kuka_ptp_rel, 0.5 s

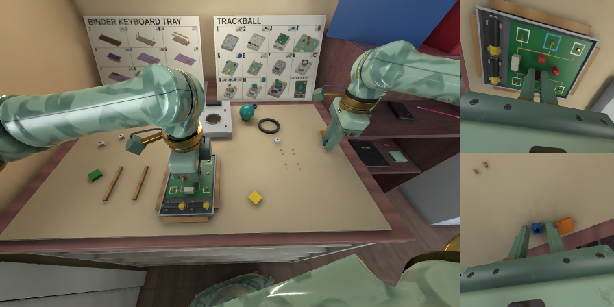R joints 132 81 -116 119 129 -108 8, 437 -395 25, 0 0 -100, 89 -45 0, 31. L joints 105 15 -84 111 131 -117 31, 423 5 34, -1 0 -100, 97 -25 -1, 10. Torso joints 189. Base. Head -16 51. Camera 209 -21 365, 60 -17 -78, -27 -96 0

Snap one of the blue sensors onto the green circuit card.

R: PTP_REL {A1 0.89, A2 -0.10, A3 0.51, A4 0.16, A5 1.61, A6 -1.58, A7 1.05}
R: GRIP(0.0)
L: PTP_REL {A1 1.34, A2 0.04, A3 0.26, A4 -0.01, A5 1.51, A6 -0.11, A7 0.12}
L: GRIP(25.5)
